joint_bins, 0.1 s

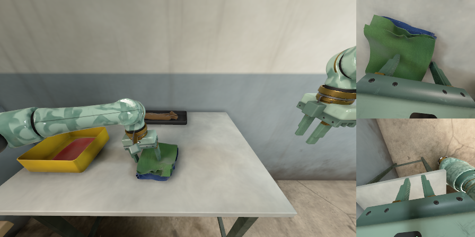R joints 129 66 -94 95 151 -134 -10, 513 -400 1003, 1 -1 -100, -100 0 -1, 29. L joints 112 34 -98 98 126 -94 91, 543 120 864, 0 -12 -99, 1 99 -12, 79. Torso joints 190. Base. Head 0 32. Camera 226 0 1244, 85 0 -52, 0 -100 0

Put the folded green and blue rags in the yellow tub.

128 128 128 128 128 128 128 68 127 128 128 128 127 129 128 184 128 128 128 128 128 128
